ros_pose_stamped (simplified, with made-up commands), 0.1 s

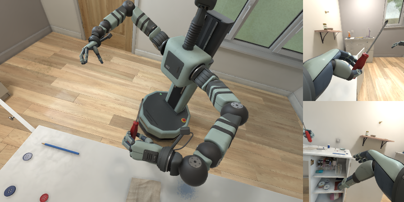R 550 -180 852, 11 79 -60, 88 20 43, 81, tips 13 -10 103, 18 89 104, 3 90 105, -11 90 102. L 598 299 910, -12 -79 -60, -90 34 -28, 17, tips 13 -24 104, 20 -54 105, 5 -54 105, -8 -36 47. Camera 716 444 1333, -46 -43 -78, -80 57 17
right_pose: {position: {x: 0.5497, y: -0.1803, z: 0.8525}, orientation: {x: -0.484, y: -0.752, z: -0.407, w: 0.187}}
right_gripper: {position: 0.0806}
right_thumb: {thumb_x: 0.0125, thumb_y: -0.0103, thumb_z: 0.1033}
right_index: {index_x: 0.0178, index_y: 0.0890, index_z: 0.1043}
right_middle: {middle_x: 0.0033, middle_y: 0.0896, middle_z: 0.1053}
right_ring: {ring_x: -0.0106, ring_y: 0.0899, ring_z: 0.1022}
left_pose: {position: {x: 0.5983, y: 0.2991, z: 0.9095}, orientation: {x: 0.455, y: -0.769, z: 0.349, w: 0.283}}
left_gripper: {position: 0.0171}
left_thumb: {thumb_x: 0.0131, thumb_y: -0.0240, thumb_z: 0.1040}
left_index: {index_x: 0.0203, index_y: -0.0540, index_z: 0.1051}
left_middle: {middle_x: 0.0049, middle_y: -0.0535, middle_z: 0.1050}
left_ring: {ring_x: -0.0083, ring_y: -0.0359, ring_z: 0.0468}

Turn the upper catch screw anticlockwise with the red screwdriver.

right_pose: {position: {x: 0.5496, y: -0.1803, z: 0.8525}, orientation: {x: -0.484, y: -0.752, z: -0.407, w: 0.187}}
left_pose: {position: {x: 0.6043, y: 0.2878, z: 0.9158}, orientation: {x: 0.494, y: -0.718, z: 0.353, w: 0.341}}
left_gripper: {position: 0.0016}
left_thumb: {thumb_x: 0.0153, thumb_y: -0.0472, thumb_z: 0.0951}
left_index: {index_x: 0.0184, index_y: -0.0413, index_z: 0.1006}
left_middle: {middle_x: 0.0044, middle_y: -0.0418, middle_z: 0.0995}
left_ring: {ring_x: -0.0082, ring_y: -0.0355, ring_z: 0.0471}
